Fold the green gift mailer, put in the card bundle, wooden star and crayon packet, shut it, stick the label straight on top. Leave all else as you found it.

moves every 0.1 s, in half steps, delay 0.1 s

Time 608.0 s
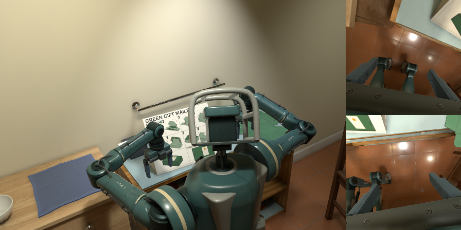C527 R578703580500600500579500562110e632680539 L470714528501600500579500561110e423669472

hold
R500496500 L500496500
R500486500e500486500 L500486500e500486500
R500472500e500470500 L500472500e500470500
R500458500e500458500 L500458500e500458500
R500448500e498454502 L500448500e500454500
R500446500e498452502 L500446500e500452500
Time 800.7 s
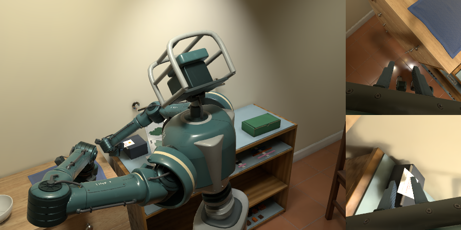C527 R413729610511556582508417555028e471660571 L404683459469594515542500591040e423615378

R500500500500500500494
hold
R500500500500500500494
hold
R500500500500500500495
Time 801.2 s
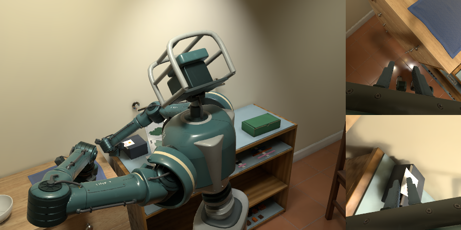C527 R413729610511556582507417555014e471660571 L404683459469594515542500591040e423615378

hold
R500500500500500500497
hold
hold
R500500500
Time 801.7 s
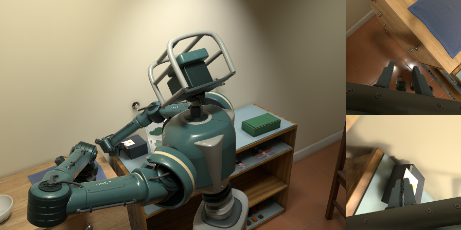C527 R413729610511556582508417555005e471660571 L404683459469594515542500591040e423615378

R500494500
R502488501498500499504
R503484502
R503480502
R507476505
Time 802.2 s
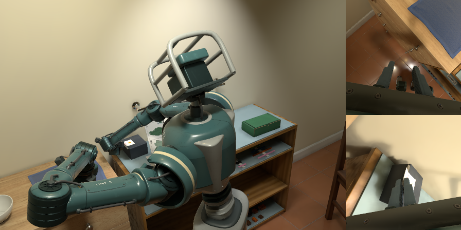C527 R413727610511556582508417555005e471658572 L404683459469594515542500591040e423615378

R508470506500500500500
R510464507e509468521
R510464510500500500490
R510476507
hold
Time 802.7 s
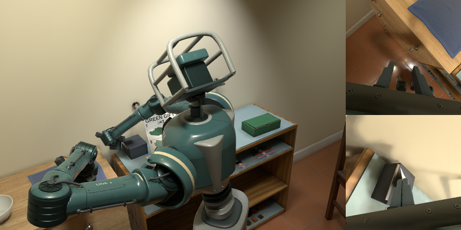C527 R415719612511556582508417555000e474652577 L404683459469594515542500591040e423616378

hold
hold
hold
hold
R500464468500492503500
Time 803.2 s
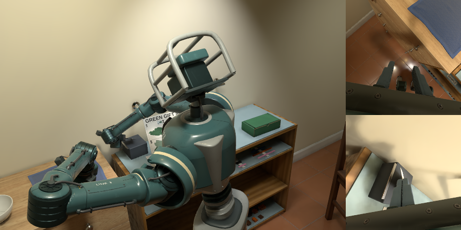C527 R416718612511556582508417555000e475651578 L404683459469594515542500591040e423616378

R501426437501482506500
R494408425505462511500
R486414429507446515500e539434538
R483418434507438517500e548436539
R482422436506436519500e552446537
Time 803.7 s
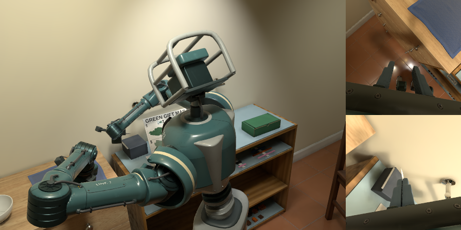C527 R414699597481553583498416553000e481639585 L404683459469594515542500591040e423615378

R483424434506434519500e558454536
R481424433506434519500e559458532
R483426434506436519500e561464528
R483426434506436519500
R484424432508436520500
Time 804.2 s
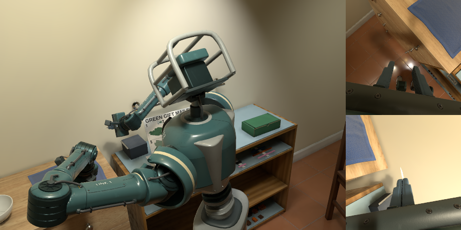C527 R409680579430541559484411543000e496627593 L404683459469594515542500591040e423615378

R488424430509436519500
R491426430507436517500e570488522
R492430435506440516500e563492518
R496456458504460512500e539500510
hold
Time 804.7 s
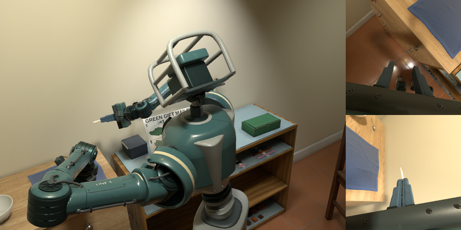C527 R406661562404525514479406527000e513623598 L404683459469594515542500591040e423615378

hold
hold
hold
hold
hold
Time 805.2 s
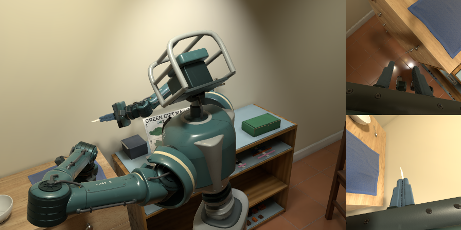C527 R406661561404524511480406526000e515624599 L404683459469594515542500591040e423615378

R499500502
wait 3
B499499499
B498496497
R500500500 B496492495
B495487492
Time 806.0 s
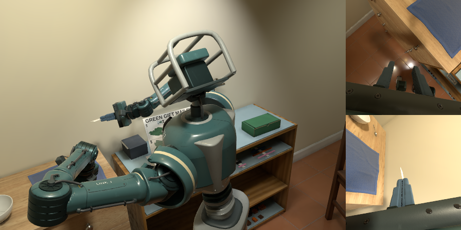C527 R407661562404524512480406526000e516624599 L405683460469594515542500591040e423615379

B492483489
B490479486
B488475484
B487472482
B486470479
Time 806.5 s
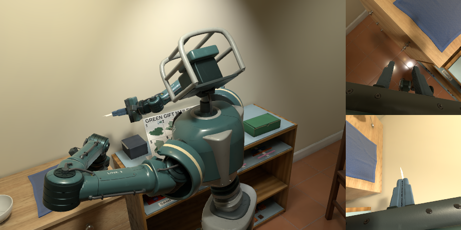C527 R420661575404524516481406527000e529624606 L414683473470594516546500589040e427615389

B485467477
B483465476
B482463475
B481461474
B481460474
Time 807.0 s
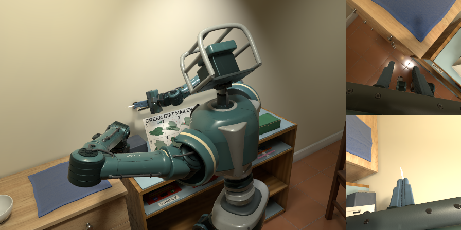C527 R448661598406524525484406529000e562624619 L432683497471594519555500584040e438615414

B481461474
B481461474
B482461474
B482462475
B483465476
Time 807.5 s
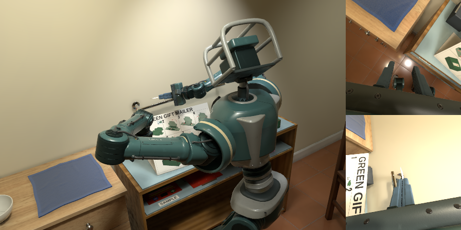C527 R476661616409524533486406530000e587624627 L451683517473594521562500579040e449615431

B484467477
B486469479
B487472481
B488475484
B490479486
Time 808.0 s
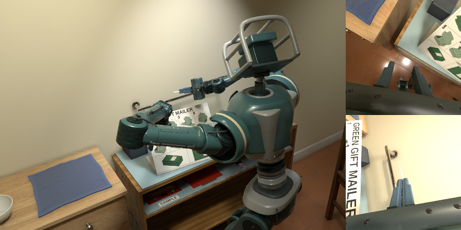C527 R501661630412524540489406531000e615624632 L469683533475594523567500574040e461615449

B492483488
B494487491
B496491494
B498495497
hold
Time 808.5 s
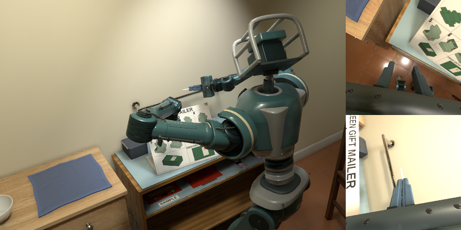C527 R513661636413524543490406531000e629624634 L478683540476594524570500571040e468615457

B500497499
B500493498
B500489496
B500485494
B500482493
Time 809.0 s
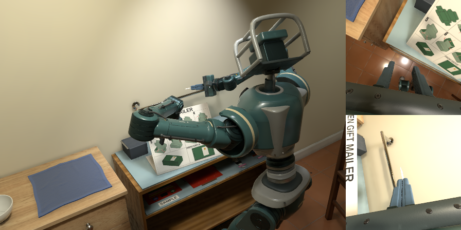C527 R517661640414524544490406531000e633624637 L480683544476594525571500571040e470615462

B500479492
B500476491
B499473490
B499470489
B499468488
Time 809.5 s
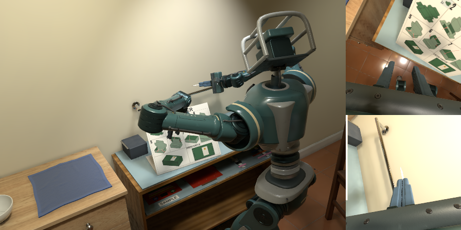C527 R529661649415524547491406532000e643624643 L489683555477594525573500569040e475615471

B500466487
B500464486
B500463485
B499461485
B499461485
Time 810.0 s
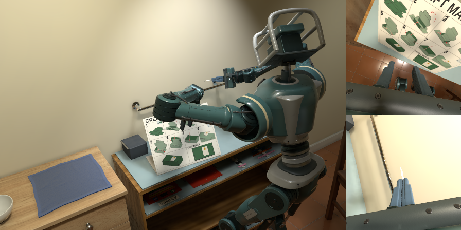C527 R549661665417524551492406532000e662624652 L505683573478594526576500565040e487615489

B499460485
B499460484
B499458484
B500459484
B500460485
